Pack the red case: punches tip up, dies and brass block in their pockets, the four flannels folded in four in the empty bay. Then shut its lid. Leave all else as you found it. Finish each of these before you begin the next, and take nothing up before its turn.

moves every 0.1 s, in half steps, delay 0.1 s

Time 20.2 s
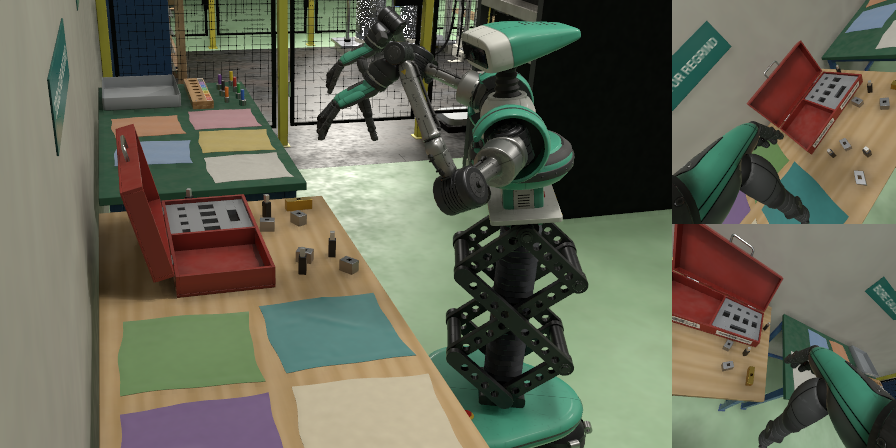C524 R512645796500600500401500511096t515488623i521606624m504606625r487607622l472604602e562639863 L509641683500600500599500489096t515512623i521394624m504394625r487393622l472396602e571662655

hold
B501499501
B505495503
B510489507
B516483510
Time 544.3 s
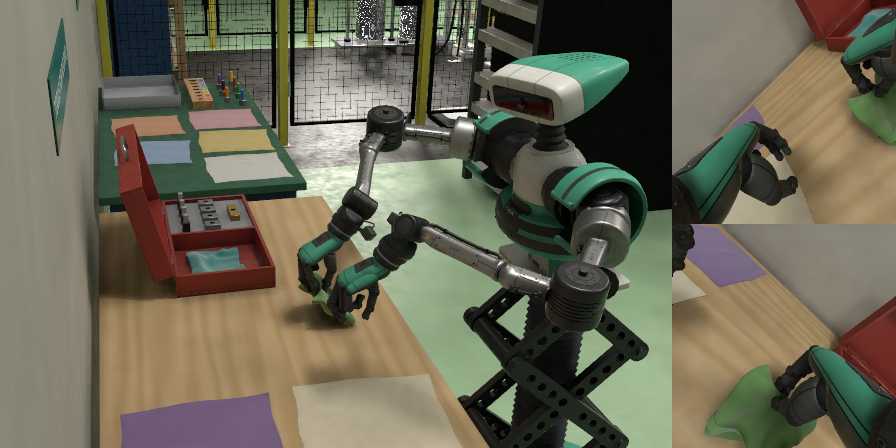C524 R493719642500600500406500465002t516529624i523546624m506546625r490543556l478542551e533652733 L512706593500600501600500509031t515476624i524430625m506430625r490459566l479461560e605665544

R513454540500502500500
R507462549500502500500
R499474557
R494482560500502498500
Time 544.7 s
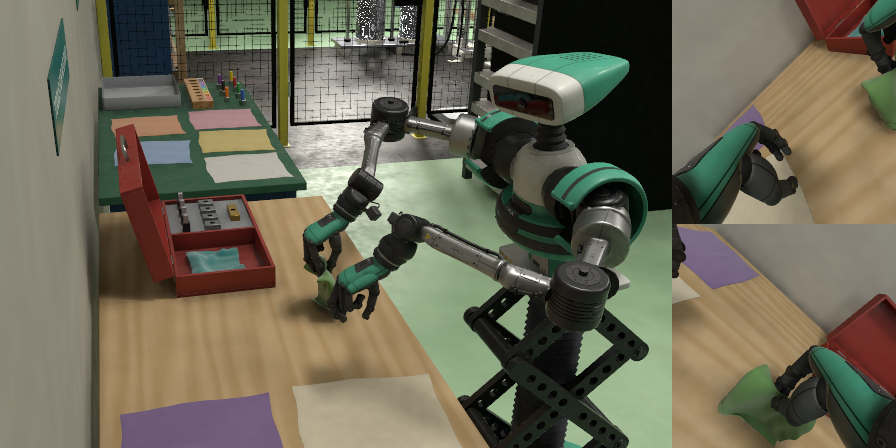C524 R495711651499600500406499467002t516529624i523546624m506546625r490543556l478542551e535649742 L512706593500600501600500509031t515476624i524430625m506430625r490459566l479461560e605665544

R492490564500502498500
R492490564500502500500
R490492563502502500500
R490492563502502500500
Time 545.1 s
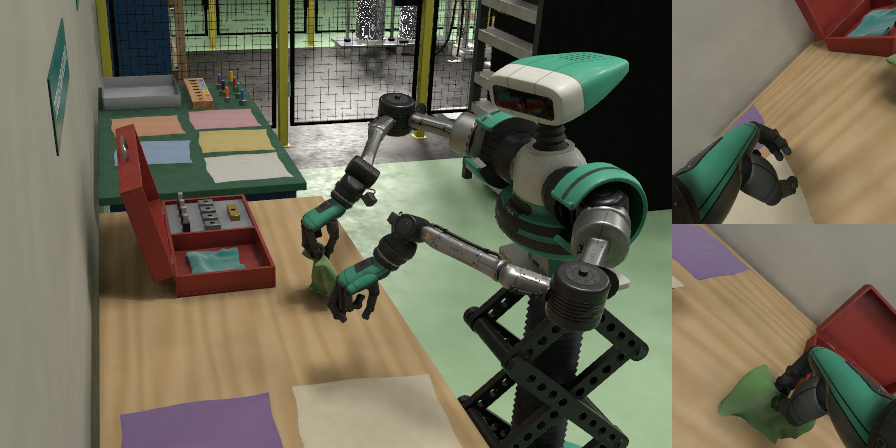C524 R493708664499600500405499468002t515529624i523546624m506546625r490543556l478542551e540648753 L512706593500600501600500509031t515476624i524430625m506430625r490459566l479461560e605665544

R490494563e531496544
R490494563500502498500
R486494562500504498500
R484496562
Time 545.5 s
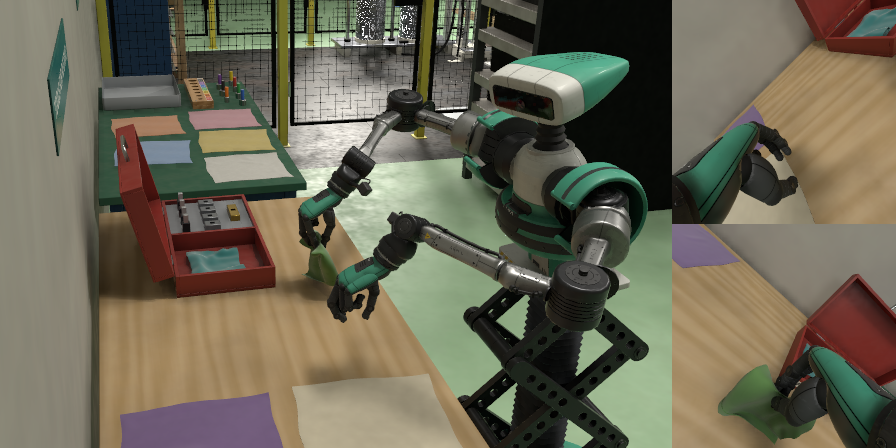C524 R491707676500600500405500469002t515529624i523546624m506546625r490543556l478542551e547648762 L512706593500600501600500509031t515476624i524430625m506430625r490459566l479461560e605665544

R480496561
R478498561500502500500
R478498561
R476500560
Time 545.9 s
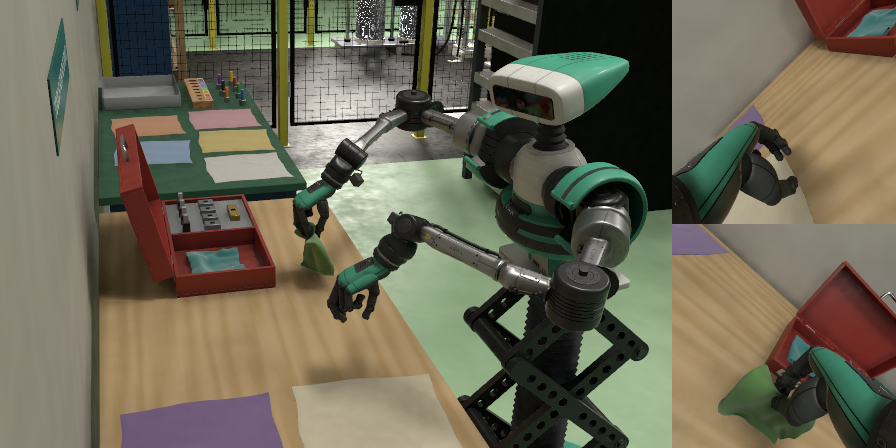C524 R487707687500600500404500471002t515529624i523546624m506546625r490543556l478542551e553650770 L512706593500600501600500509031t515476624i524430625m506430625r490459566l479461560e605665544

R476500560500502500500
R475500558t504537484
R471500557502504500500
R466502552
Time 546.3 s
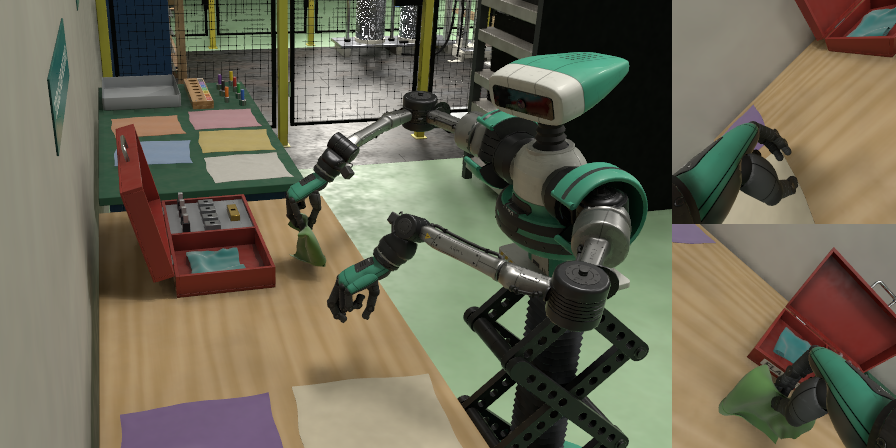C524 R481707701500600500404500472002t515529624i523546624m506546625r490543556l478542551e558652774 L512706593500600501600500509031t515476624i524430625m506430625r490459566l479461560e605665544

R456504541499502504500
R447506527499502506500
R441506509499500506500
R439508496499500506500e471490475
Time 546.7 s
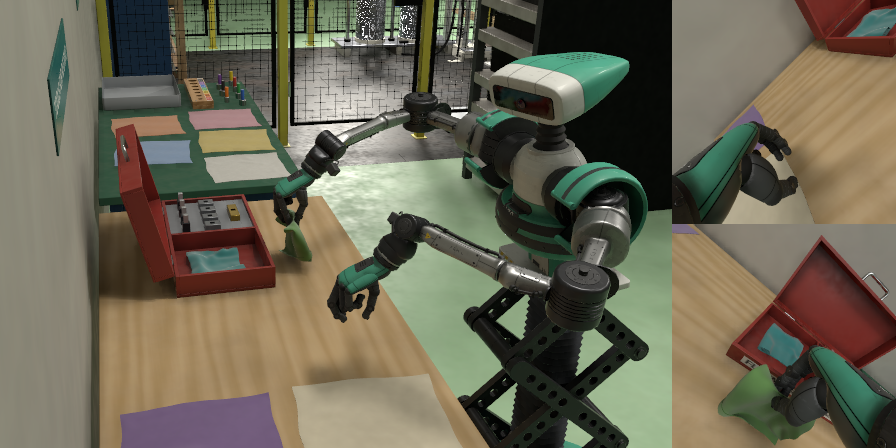C524 R473708708498600500404498474002t515529624i523546624m506546625r490543556l478542551e559653775 L512706593500600500600500509031t515476624i524430625m506430625r490459566l479461560e605665544

R441510491498500508500
R442510487498500510500
R442516485498500510500
R442518485497500512500
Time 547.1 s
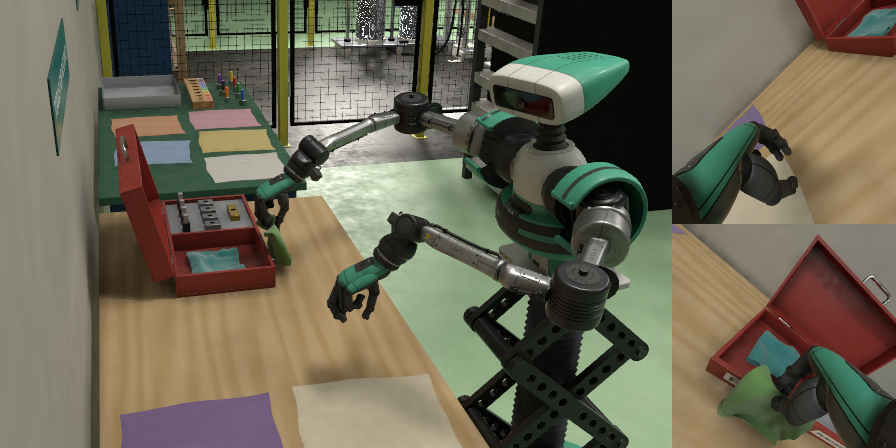C524 R459710706493600498404493473002t515529624i523546624m506547625r490543556l478542551e552652769 L512706593500600500600500509031t515476624i524430625m506430625r490459566l479461560e605665544

R444520485497500514500
R444520485497500514500
R444520485497502514500
R442518485497502514500
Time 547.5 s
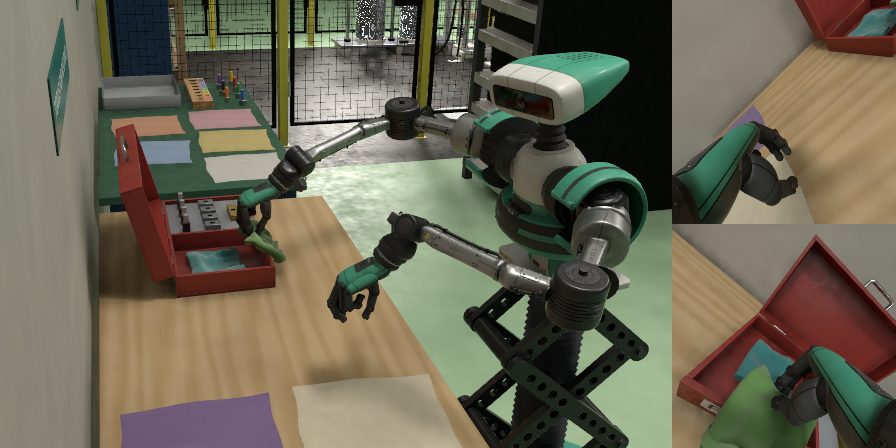C524 R447714703485599496405484473002t515530624i523547625m506547625r490543556l478542551e546654762 L512706593500600500600500509031t515476624i524430625m506430625r490459566l479461560e605665544

R442514485496500516500
R442514485496500518500
R442514485494500517500
R442514485494500519500
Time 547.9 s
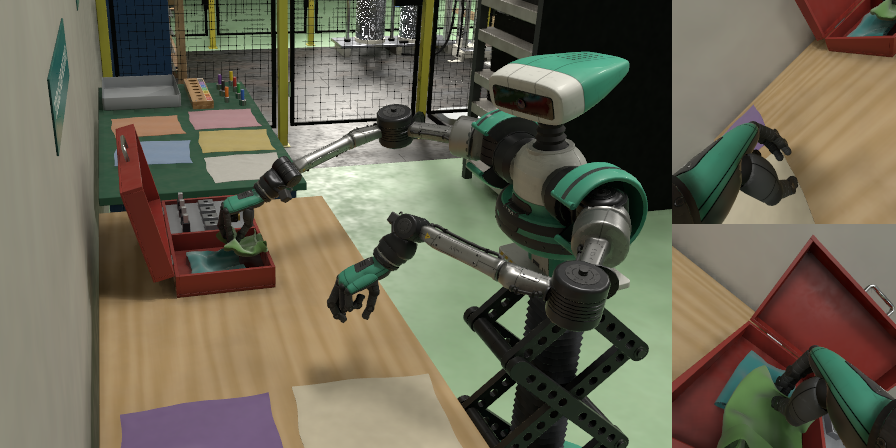C524 R435717699475597494407474474002t515530624i523547625m506547625r490543556l478542551e541657754 L512706593500600500600500509031t515476624i524430625m506430625r490459566l479461560e605665544

R444518483496500518500m497483489
R448524484496500516500
R459530489497500512500
R473534494498500508500
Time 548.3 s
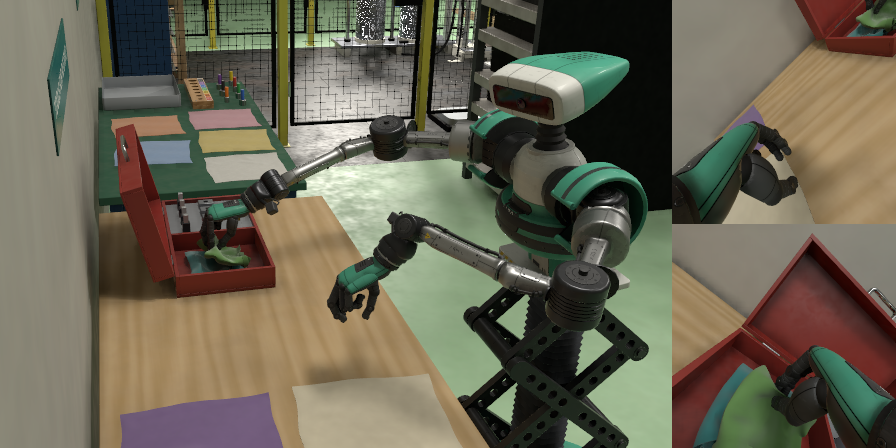C524 R424721696465593491410464475002t515530624i524547625m507547626r490543556l478542551e536662745 L512706593500600500600500509031t515476624i524430625m506430625r490459566l479461560e605665544

R484530496499500506500
R492524498
hold
hold
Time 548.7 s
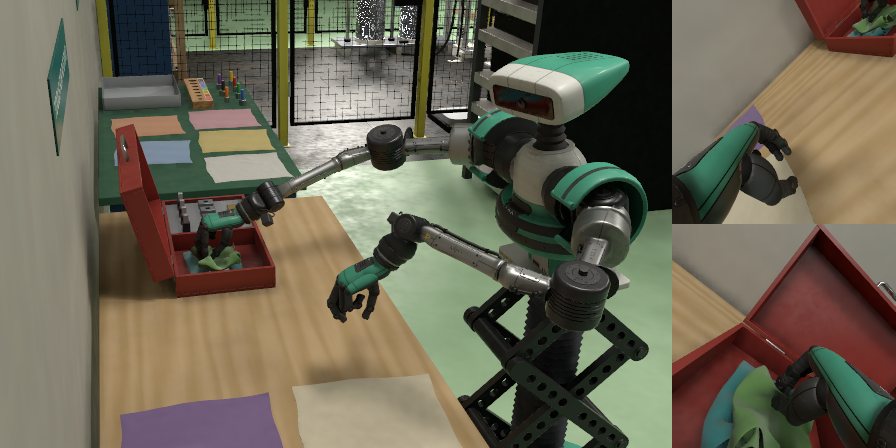C524 R421726695462592490411461475002t515530624i524547625m507547626r490543556l478542551e535666739 L512706593500600500600500509031t515476624i524430625m506430625r490459566l479461560e605665544

R500500500
hold
hold
hold
R496502501
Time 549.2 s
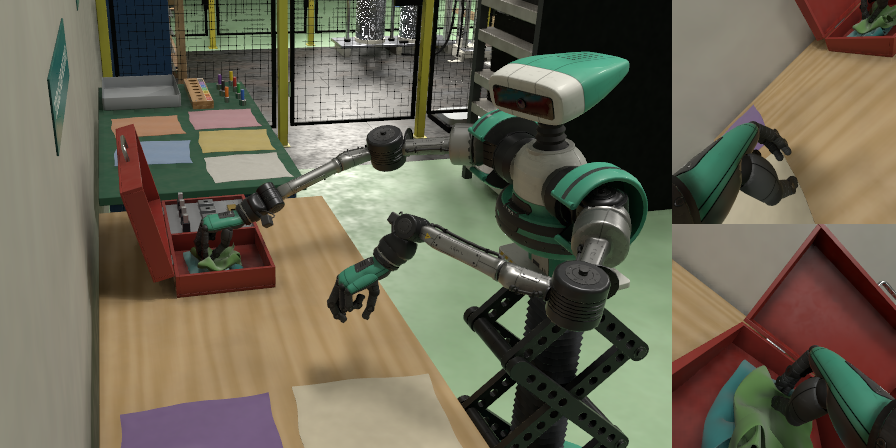C524 R420727695462592490411461475002t515530624i524547625m507547626r490543556l478542551e535667738 L512706593500600500600500509031t515476624i524430625m506430625r490459566l479461560e605665544

R490502500
R488502497500502500500
R491500496
R496502499
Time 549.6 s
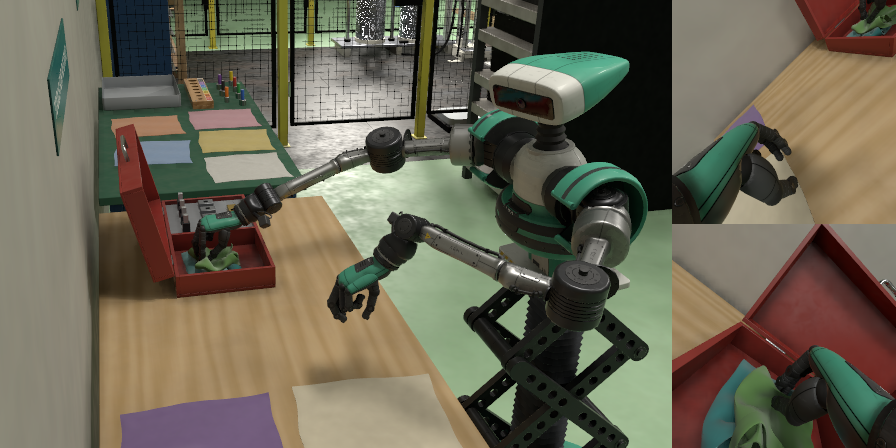C524 R419727695462592490411461476002t515530624i524547625m507547626r490543556l478542551e534667736 L512706593500600500600500509031t515476624i524430625m506430625r490459566l479461560e605665544

hold
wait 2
Rt503532487i495487494m498487491r500500501
Rt501517495i500503500m499502497r500499502l500499501
Rt500498499i500518501m500518499r500498505l501499504
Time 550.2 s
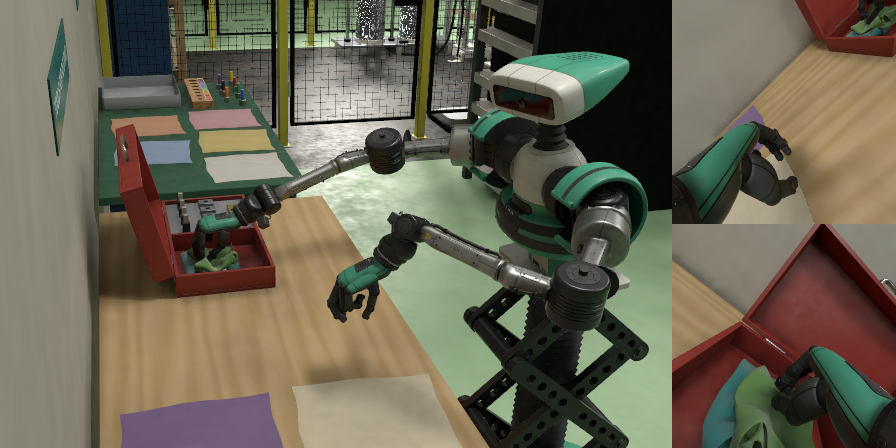C524 R418728695462592490411461476002t515530624i524547625m507547626r490543556l478542551e534668735 L512706593500600500600500509031t515476624i524430625m506430625r490459566l479461560e605665544

Rt500491501i500520501m500519500r500498508l501498505
Rt499486501i499523498m500523500r500499507l500499504
Rt499490501i499514499m500512500
R500498500i499506500m500505500r500500502l500500502
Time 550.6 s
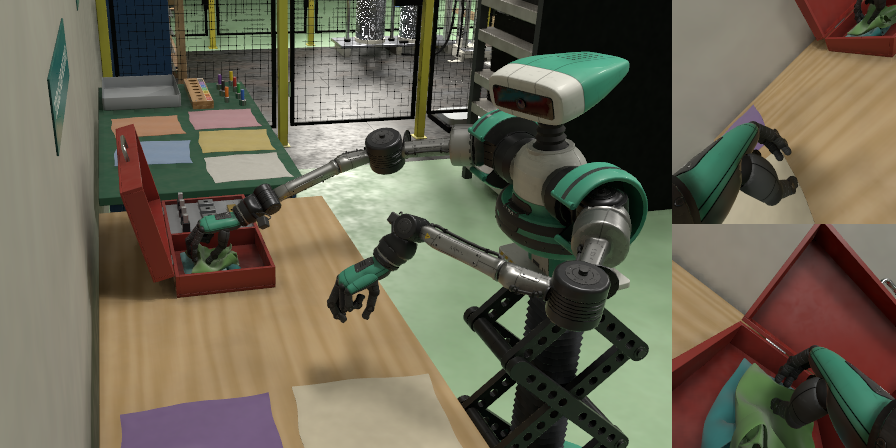C524 R418728695462592490411461476027t515525624i524566626m506568625r490540564l479540556e534668735 L512706593500600500600500509031t515476624i524430625m506430625r490459566l479461560e605665544

Rt500499500
Rr500500501
Rl500500502
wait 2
R504480501t500503500i500498500m500499500l501499501
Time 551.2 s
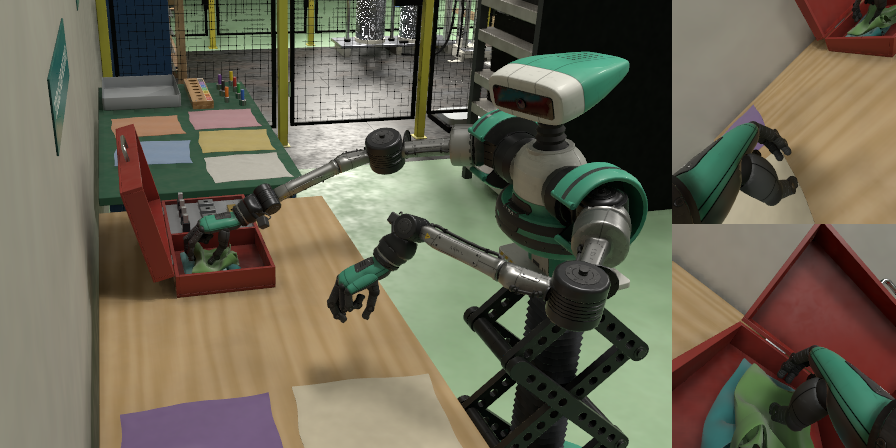C524 R418728695462592490411461476037t515521624i523572626m506573625r490540566l478540559e534668735 L512706593500600500600500509031t515476624i524430625m506430625r490459566l479461560e605665544

R510458500500498498500t501512498i500494499m500495499r500500498l501499499
R522432493501498494500t500502500i500499500m500499500r499500500l501499500
R535422479500498490500t501511498i500494499m500494499r500500498l500500499e509444541
R550426460503500486500t500496501i500501500m500500501r500500501l500500501
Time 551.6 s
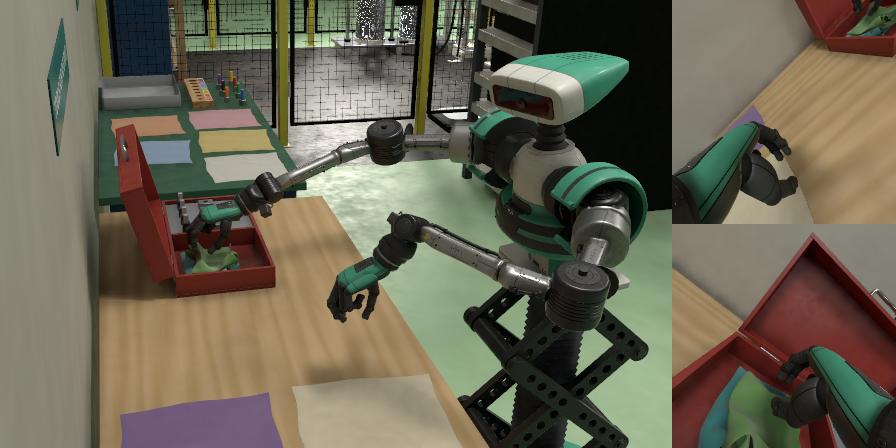C524 R421718694464593490410463475027t515527624i523569625m506570625r490540565l479539559e534663739 L512706593500600501600500509031t515476624i524430625m506430625r490459566l479461560e605665544

R560440446504500482500
R564448437504500481500
R567454439504500481500m500501500
R577466450504500482500
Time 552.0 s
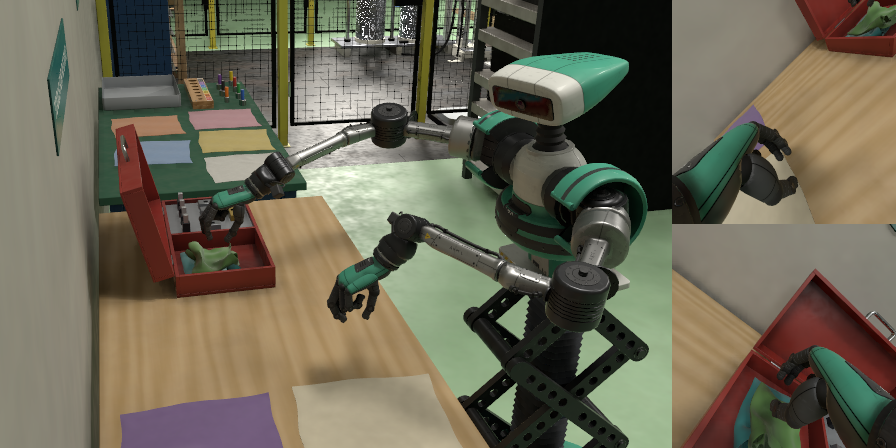C524 R433707684475596493407474475030t515525624i523569625m506569626r490540566l479539560e536653744 L512706593500600501600500509031t515476624i524430625m506430625r490459566l479461560e605666544

R589478463504500484500
R596490475503498486500
R599496480503498486500
R601498482503500486500
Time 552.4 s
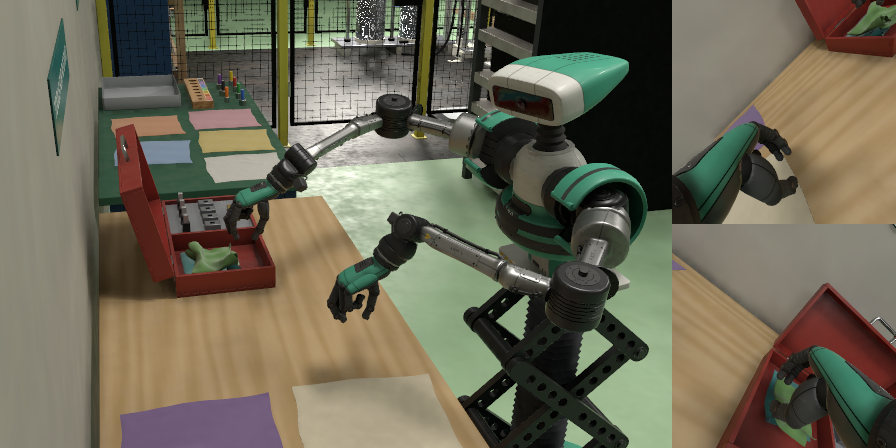C524 R451703677484599495405483474030t515524624i523569625m506570625r490540566l479539560e538648749 L512706593500600501600500509031t515476624i524430625m506430625r490459566l479461560e605666544

R599500481505500487500e517482524
R588500483505500489500
R573500488502500490500
R556502490502500492500
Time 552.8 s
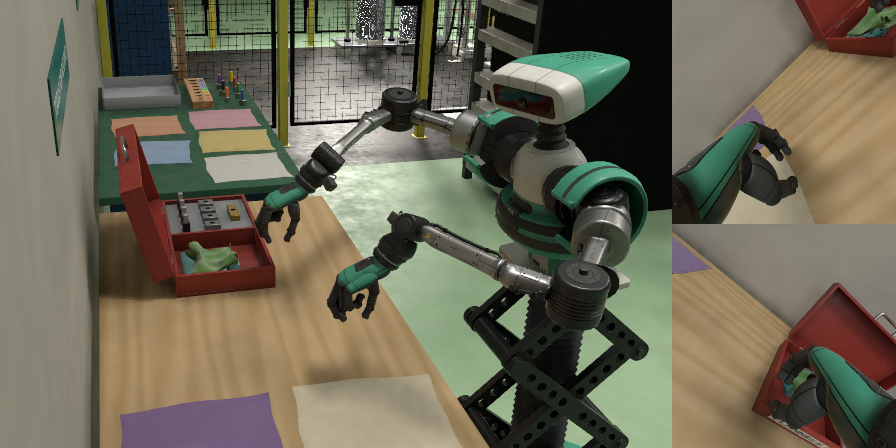C524 R470703674491600498404491474030t515524624i523569625m506570625r490540566l479539560e542646755 L512706593500600501600500509031t515476624i524430625m506430625r490459566l479461560e605665545

R539500492501500494500
R521500497
hold
hold
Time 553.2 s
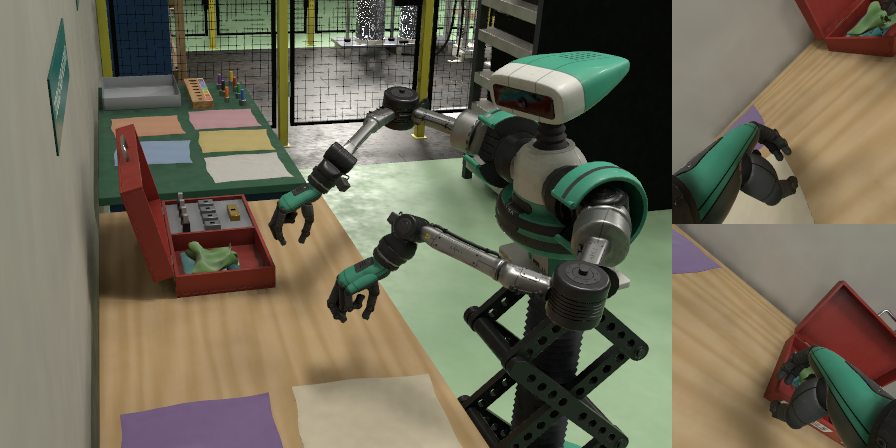C524 R477703673494600498404494474030t515524624i523569625m506570625r490540566l479539560e543645757 L512706593500600501600500509031t515476624i524430625m506430625r490459566l479461560e605665545

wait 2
B500505500
B500514500
B500524499
B500533499
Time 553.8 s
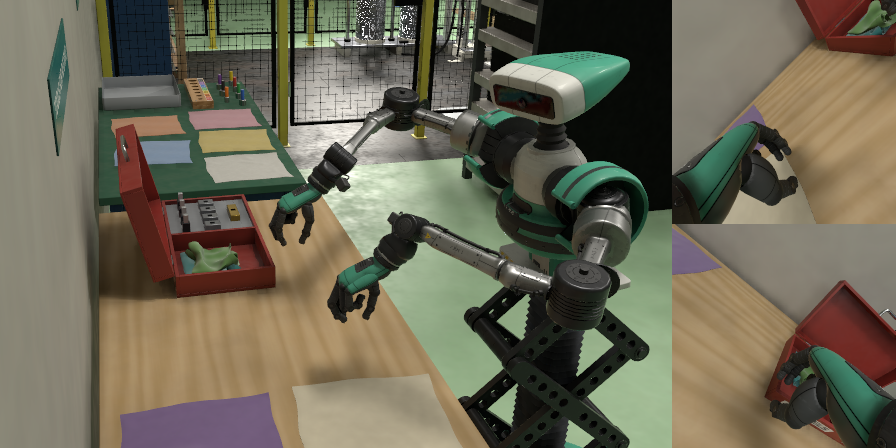C524 R477703673494600498404494474030t515524624i523569625m506570625r490540566l479539560e544645755 L512706593500600500600500509031t515476624i524430625m506430625r490459566l479461560e606665542

B500543499
B500551499
B501556498
B501561498
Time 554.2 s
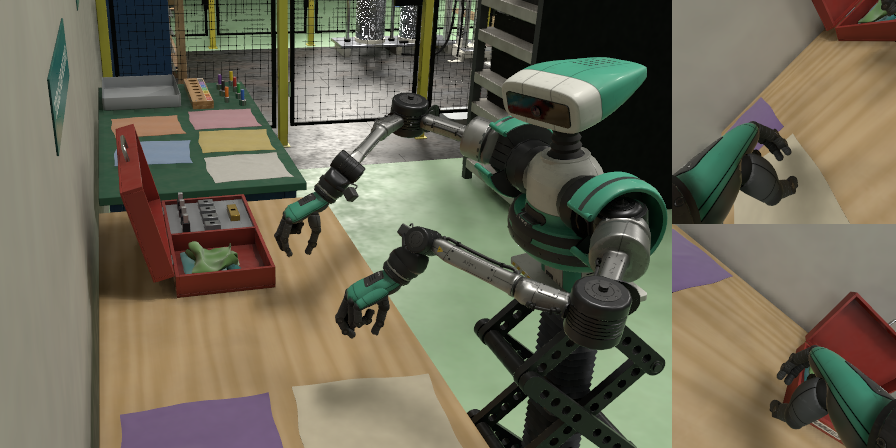C524 R482703656494600498404494474030t515524624i523569625m506570625r490540566l479539560e549645739 L517706576500600500600500509031t515476624i524430625m506430625r490459566l479461560e610665527

B500564498
B500566499
B500565499
B500564499
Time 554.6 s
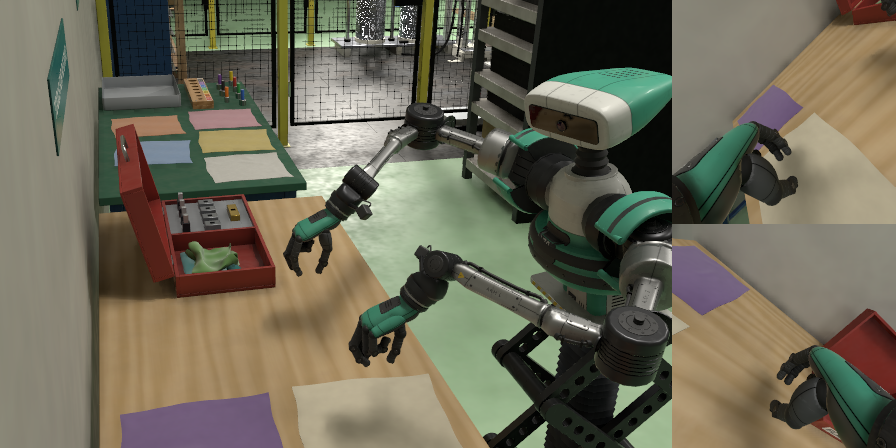C524 R489703632494600498403494475030t515524624i523569625m506570625r490540566l479539560e556645715 L524706552500600500600500509031t515476624i524430625m506430625r490459566l479461560e616665502

B500559498
R500500502 B501554498
B501547499
B500539499
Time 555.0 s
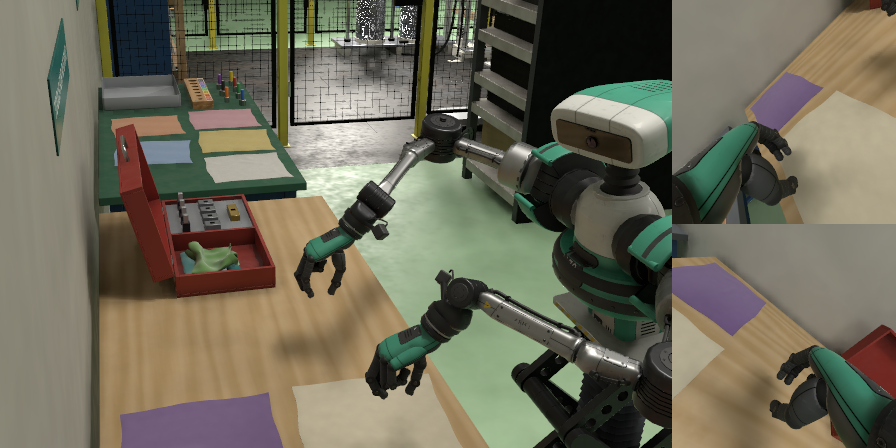C524 R496703609494600499403494475030t515524624i523569625m506570625r490540566l479539560e563645692 L530706529500600501600500508031t515476624i524430625m506430625r490459566l479461560e622665479

B500529499
B500519500
B500509500
hold
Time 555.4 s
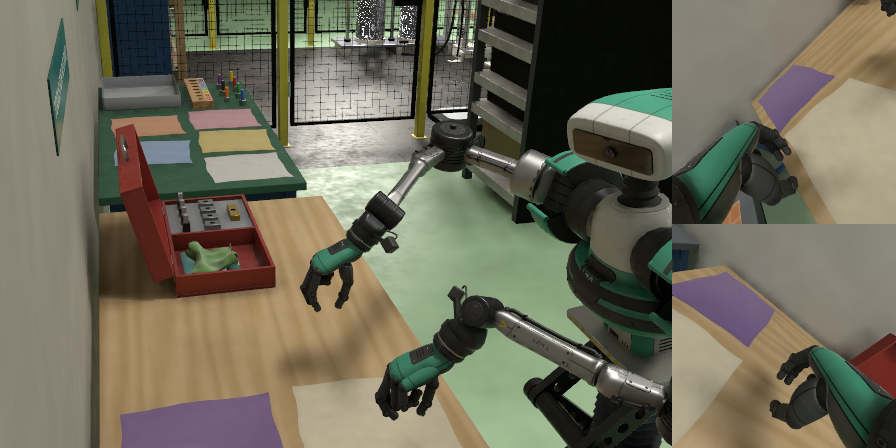C524 R499703596494600499403494475030t515524624i523569625m506570625r490540566l479539560e566645680 L533706516500600501600500508031t515476624i524430625m506430625r490459566l479461560e625665467

hold
hold
hold
hold
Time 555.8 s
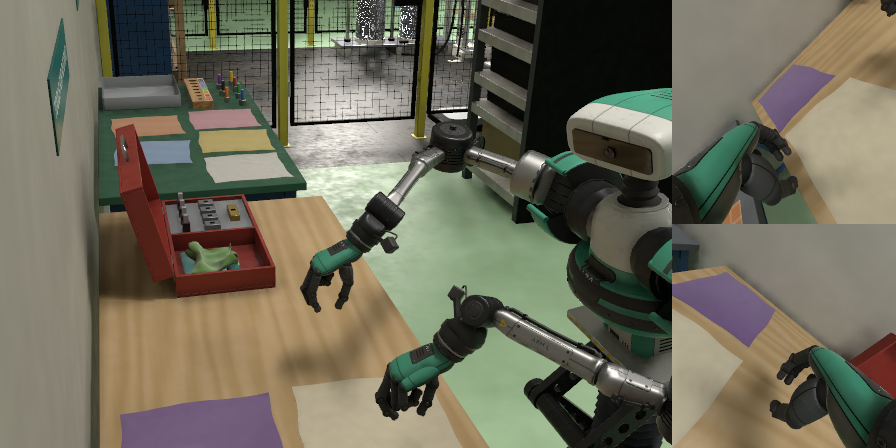C524 R499703597494600498403494475030t515524624i523569625m506570625r490540566l479539560e567645679 L533706517500600500600500508031t515476624i524430625m506430625r490459566l479461560e626665466

hold
hold
R515506495t500501500i500499500m500499500 L507504504500498500500t500499500i500501500m500501500
R534512487t500504499m500498499 L518510504t500497500r500500499l500500499
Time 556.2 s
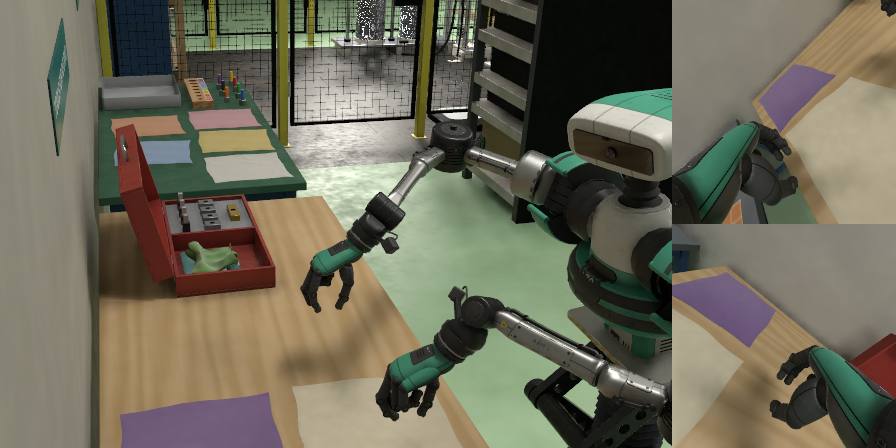C524 R499703597494600498403494475030t515524624i523569625m506570625r490540566l479539560e567645679 L533706516500600500600500508031t515476624i524430625m506430625r490459566l479461560e626665466

R556520480500500498500t500501500m500499500 L531516507500496500500t501491498i499504499m500504499r500500498l500500498
R571522475501500496500 L539518509500494500500t500498500i500501500m500501500r500501500l500500499
R580526473501498496500 L542522512500492500500t500502500r500500501
R580528473 L543524510500492500500r500500501l500500501
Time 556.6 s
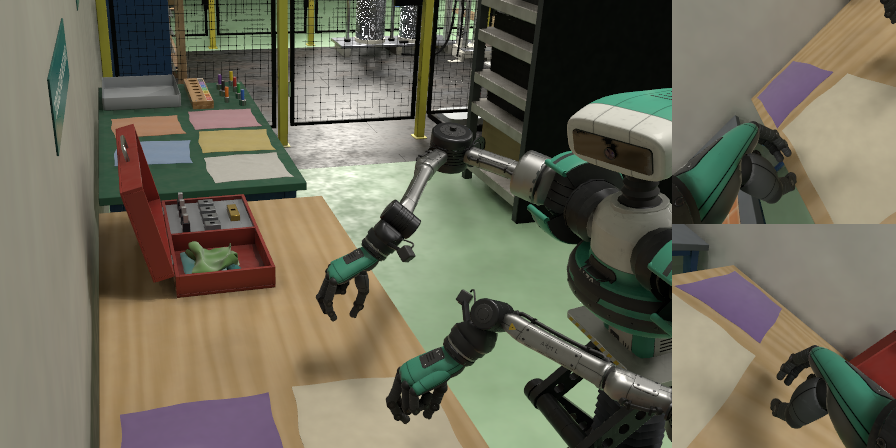C524 R509706593495600499403495475028t515526624i523569625m506569625r490540566l479539560e567646680 L538709518500600501599500511022t515470623i523433625m506433625r490460565l479461559e629666465

R578530473501498496500 L542524512500492500500t500503501
R578530473 L541522511500494498500
R578528471501500496500e488498483 L541522511498494498500
R578528473501500496500 L541522509498494500500
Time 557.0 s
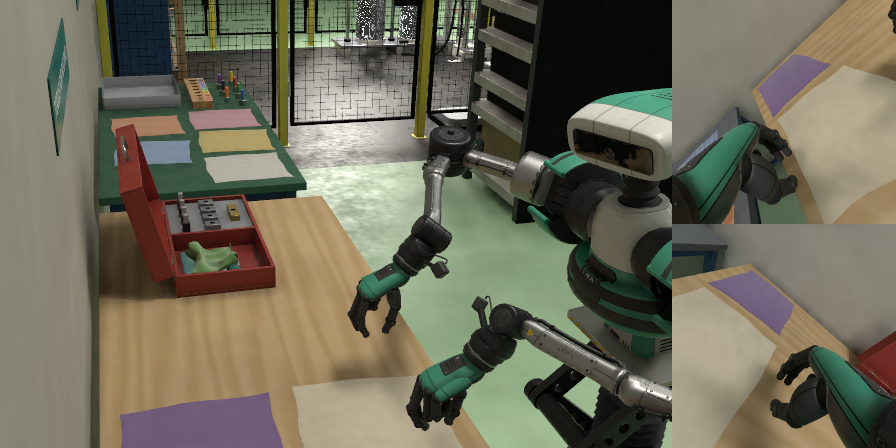C524 R523712589497600499403497474028t515525624i523568625m506569625r490540566l479539560e566648679 L546713520499600501599500516028t515475624i524432625m506432625r490460566l478461560e633668464

R569524477 L537522508500494500500
R558520480 L531518507500494500500
R542514485500498498500 L523512505
R529510488 L517508506
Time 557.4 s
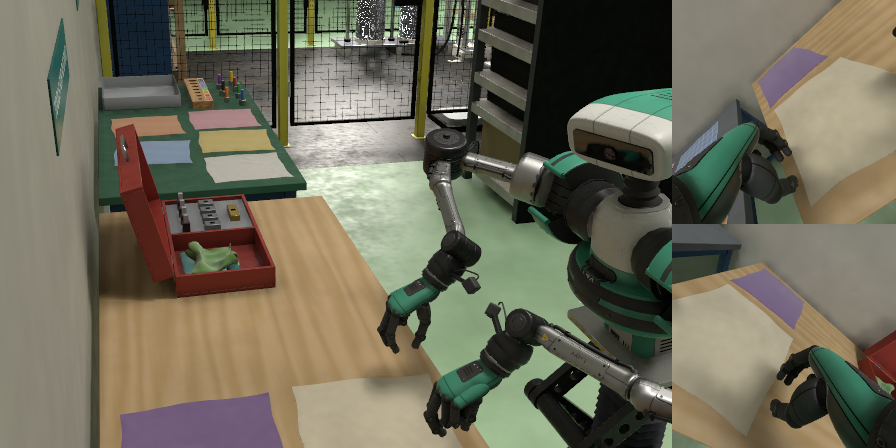C524 R540718583499600499403499474028t515525624i523568625m506569625r490540566l479539560e563648674 L554718522500600500598500520028t515475625i524432625m506432625r490460566l478461560e636669463

R518506494500500498500 L507504504500498498500
hold
hold
hold
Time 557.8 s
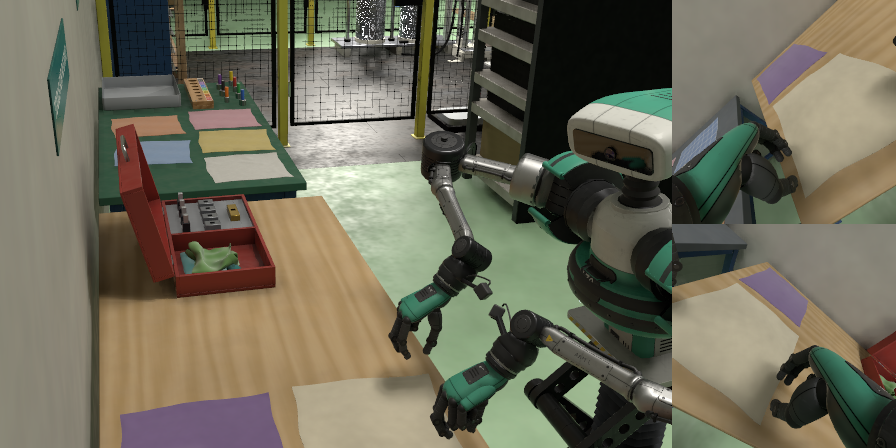C524 R544719582499600500403499474028t515525624i523568625m506569625r490540566l479539560e562649672 L556719522500600500598500522028t515475625i524432625m506432625r490460566l478461560e637669463

R504510501500502500500 L506510501
R512522501500504500500 L512522503500498500500
R520538502500508498500 L517538506500496500500
R524544501500510498500 L517546506500496502500e504510501
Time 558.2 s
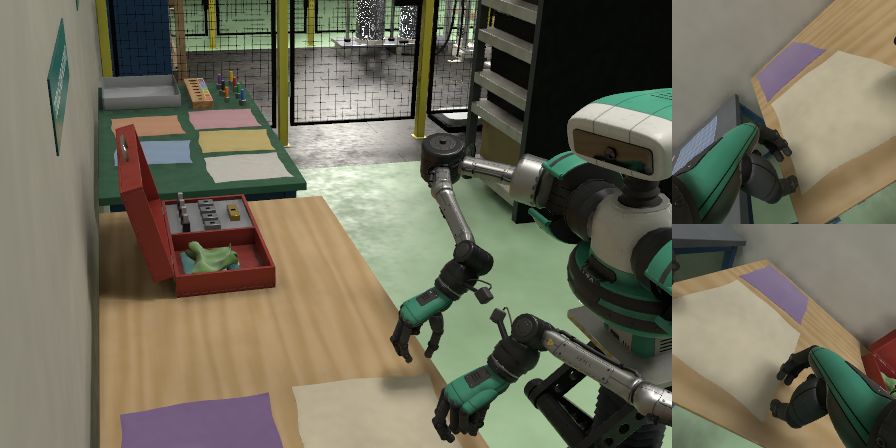C524 R545722582500600500403500476028t515525624i523568625m506569625r490540566l479539560e561650671 L558722523500600500597500523028t515475625i524432625m506432625r490460566l478461560e637670463

R520548502 L513548505
R512540501 L508540502500498500500
R506532501 L506530501
R502522500 L502522502
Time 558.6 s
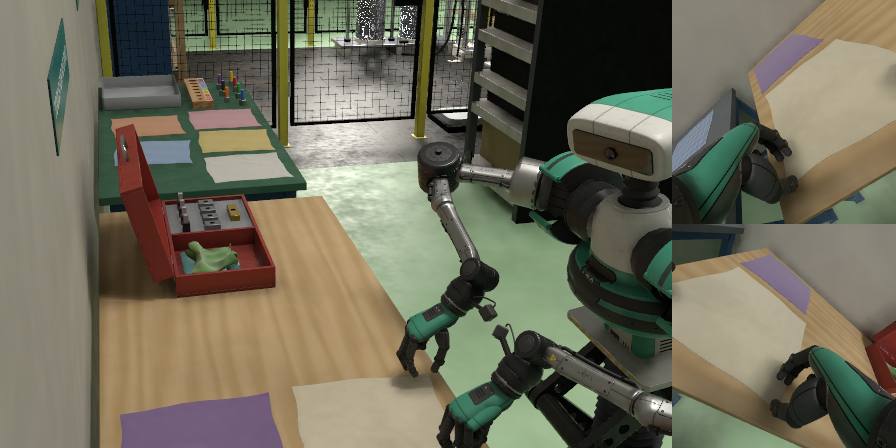C524 R548730582501600500402501479028t515525624i523568625m506569625r490540566l479539560e560655669 L560730524500600500597500524028t515475625i524432625m506432625r490460566l478461560e638672463

R500512500 L500512502
R500504500500502500500 L500504500
hold
hold
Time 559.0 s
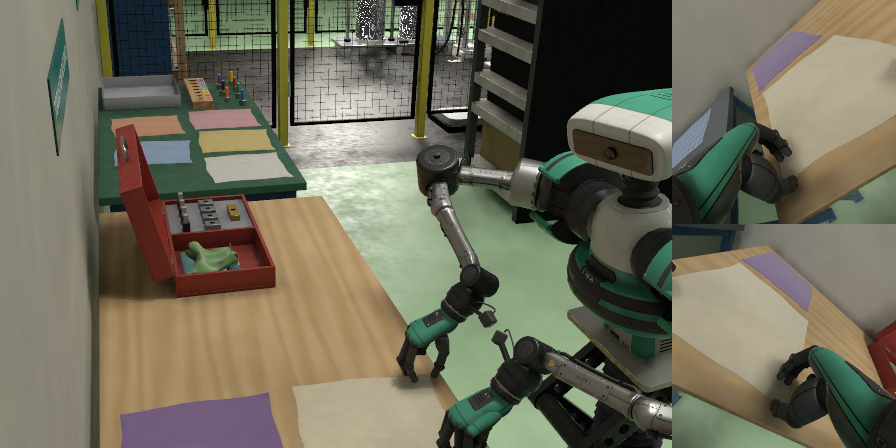C524 R549733582501600500402501480028t515525624i523568625m506569625r490540566l479539560e559656668 L560733524500600500597500524028t515475625i524432625m506432625r490460566l478461560e638674464

hold
R498502502 L498502500
R495506503500500502500 L494504499500498500500
L494504499
hold
L500500500
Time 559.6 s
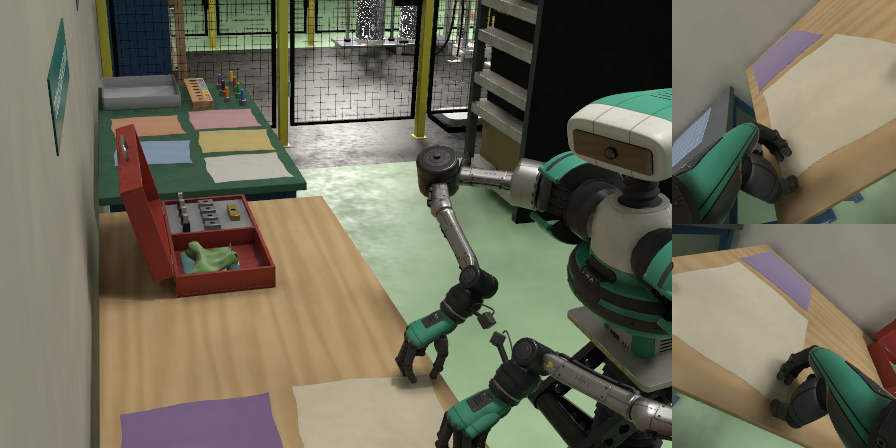C524 R548734583500600500402500480028t515525624i523568625m506569625r490540566l479539560e559657668 L559734524500600500597500525028t515475625i524432625m506432625r490460566l478461560e637674464

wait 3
R500502500 L500502500
R500504500 L500504500
R500504500 L500504500
R500504500 L500504500
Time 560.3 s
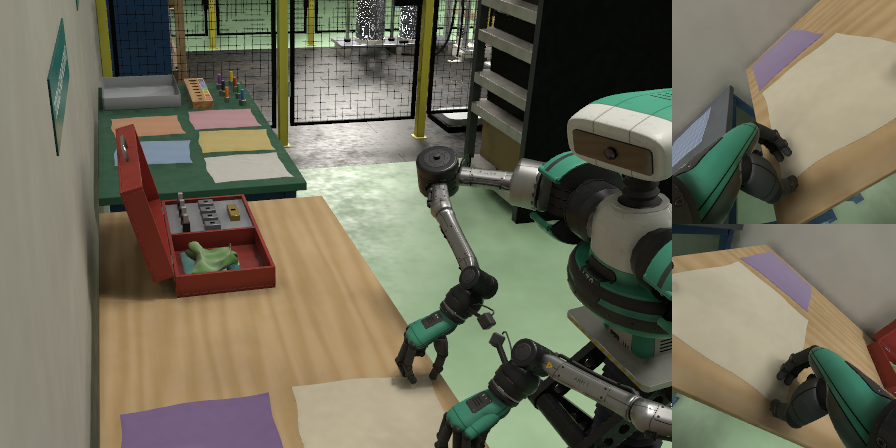C524 R548735583500600500402500480028t515525624i523568625m506569625r490540566l479539560e559657668 L559734524500600500597500525028t515475625i524432625m506432625r490460566l478461560e637674464

hold
R500504500 L502504500
Lm501499501
L500504500500500500500i500499501
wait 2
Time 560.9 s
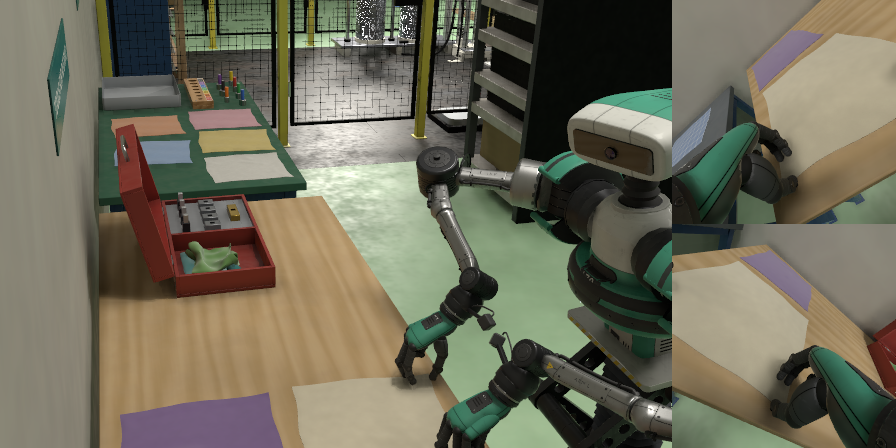C524 R548735583499600500402499480028t515525624i523568625m506568625r490540566l479539560e559657668 L559734524499600500597501525028t515475625i524432625m507432625r490460566l478461560e637674464

Rt500502500i500499500m500498500 Lt500496499i500502500m500502500
Rt500504500i500496500m500495500 Lt500494500i500505500m500505500
Li500506500
Rt500505500i500496500m500496500 Lt500496500i500506500m500505500
R500502502t500506500i500496500m500496500 Lt500495500i500506500m500505500
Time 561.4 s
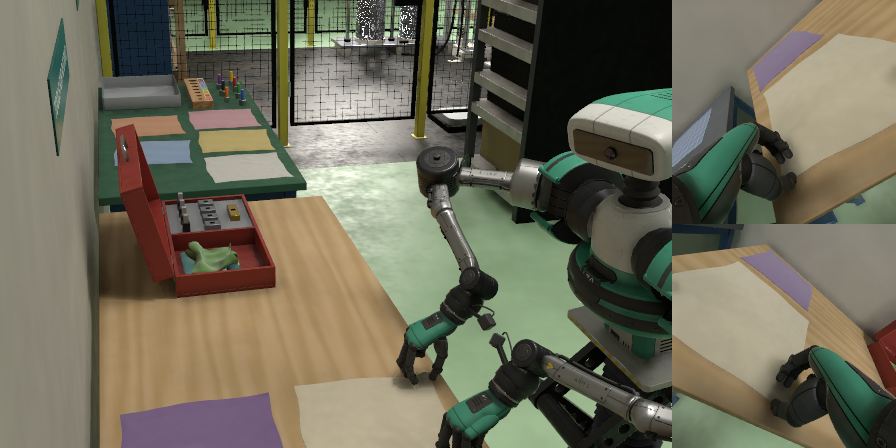C524 R548735583500600500402500480024t515526625i523565625m506565625r490540566l479539560e559657668 L559734523499600500597501525019t515470625i524436626m507436625r490460566l478461560e637675464

Ri500496500m500496500 Lt500495500i500506500m500505500
Rt500506499i500496500m500496500 Lt500495500i500506500m500505500
Rt500507499i500496500m500495500 Lt500495500i500507500m500505500
Ri500496500m500495500 Lt500494500i500507499m500505500
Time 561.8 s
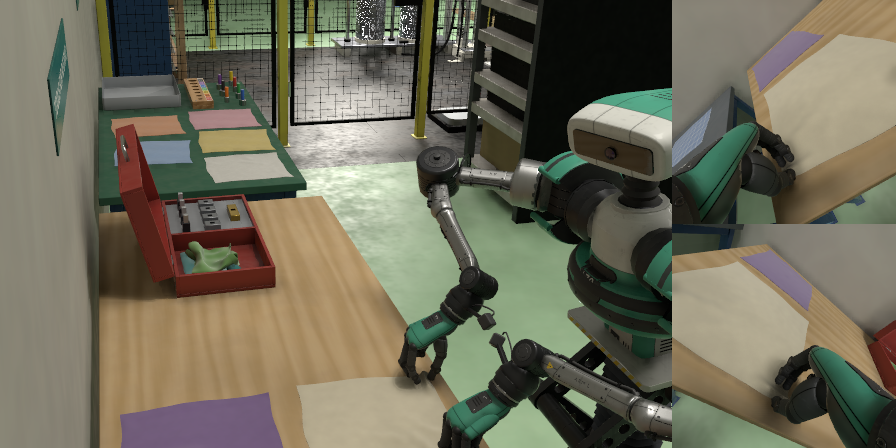C524 R548735583500600500402500480015t515530625i523561625m506560625r490540566l479539560e559657668 L559734524499600500597501525009t515466625i524442626m507442625r490460566l478461560e637675464

Rt500504500i500496500m500496500 L504504501t500494500i500508499m500505500
R500504500t500503500i500496500m500496500 Lt500494499i499508498m500505500
Rt500503500i500496500m500496500 Lt499492499m499506500
Rt500504500i500496500m500496500 Lt500496499m499506499
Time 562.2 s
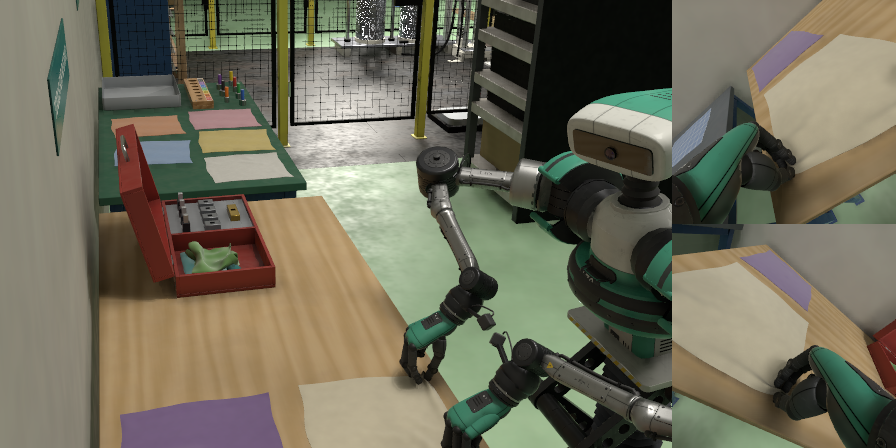C524 R548735583499600500402499480004t515536624i523555625m506554625r490540566l479539560e559657668 L559734524499600500597501525000t515462625i525448626m507447626r490460566l478461560e637674464

R500502500t500505500i500496500m500496500 Lt500490497i498505498m499504498
Rt500505500i500495500m500495500 Lt502477491i496511496m499509494r500500497l501500498
R500504500t500506500m500495500 Lt504466484i495515493m499514491
Rt500504499i500495499m500497500 L500504498t504465483i495517493m498515491r500500497l501500497
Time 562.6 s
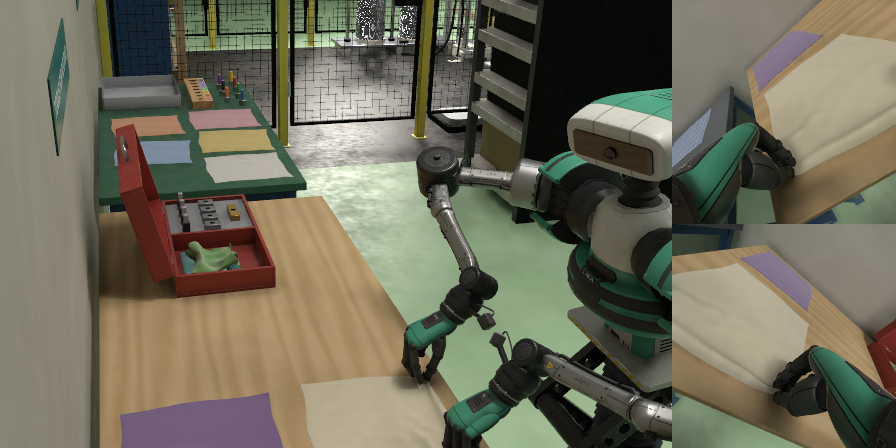C524 R548735583500600500402500480000t515537625i524553626m506551626r490540566l479539560e559657668 L559734524499600500597501525000t515462626i524450626m506449626r490460566l479461559e637674464

Rt501517495i498492497m499493497r500500499l500500499 Lr500500497l501500497
R500504502t503529488i496487494m498488493r500500497l500500497 Lr500500497
Rt504537482i494483492m498484490l501500497 Lr500500497l500500498
Rr500500497 Lt504465483r500500497l500500498
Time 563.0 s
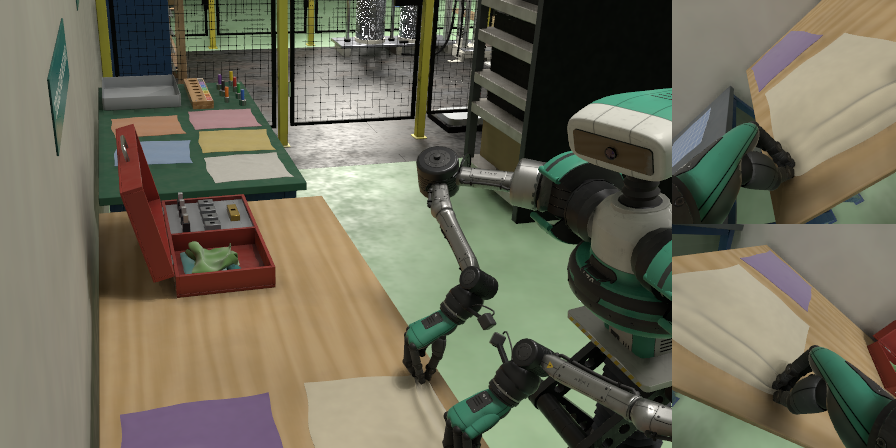C524 R548735583500600500402500480000t516539625i524550626m507550626r490540564l478539558e559657668 L559734524499600500597501525000t515461625i522451625m507451624r490460561l479461555e637675464

Rt503534483r500500497l501501497 L500506498l500500498
Ri493485493 L500504498r500499497l500499498
Rr500500497 Ll500499498
Rr500500497l500500498
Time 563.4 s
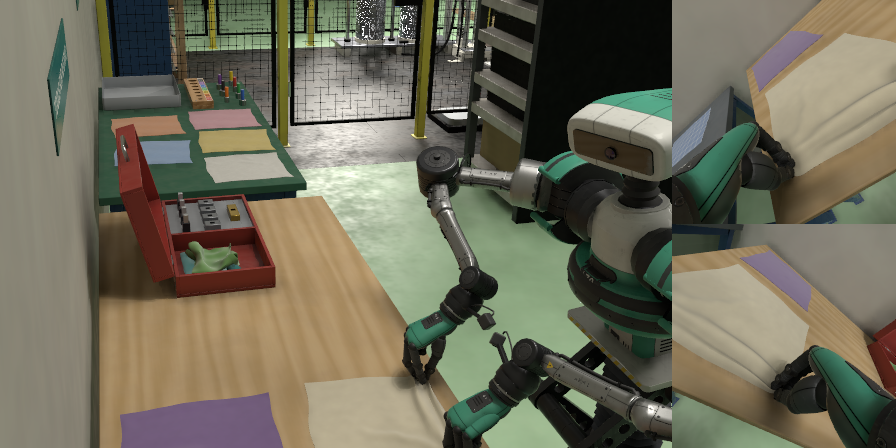C524 R548735583500600500402499480000t516541625i526549625m506549625r490540561l479540555e559657668 L559734524499600500597500525000t515461625i522451625m507451624r490459558l479460553e637675464

R500504500l500500498 Lr499499499l500499499
Rr500501497l500500498 Ll500499499
Rl500501498 Lr499499499
Lr500499499
Rr499501499 Lr500498499
Rl500501499
